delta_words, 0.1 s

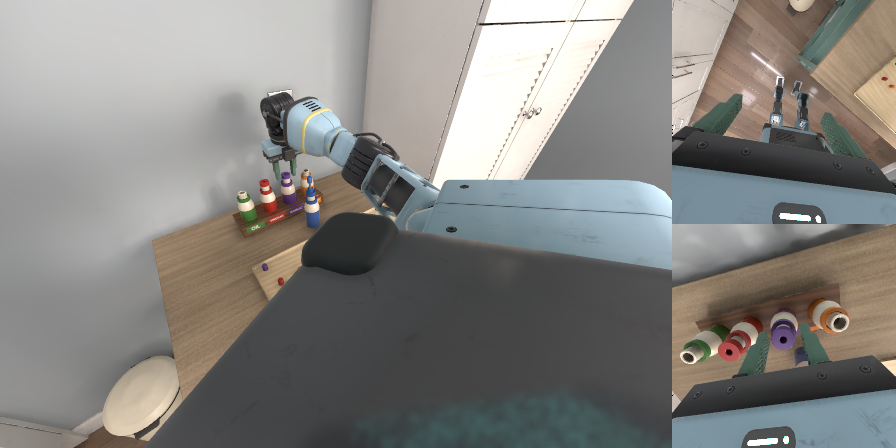R -165 392 681, -7 99 12, 81 -1 58, 44. L -317 146 -53, 0 100 0, 50 0 87, 110. Base. Head -60 42. Camera 1419, 0 67 74, 100 0 0

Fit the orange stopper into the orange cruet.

R up 3 near 1 L right 1 up 1 near 1 tipaway 0 B500500500
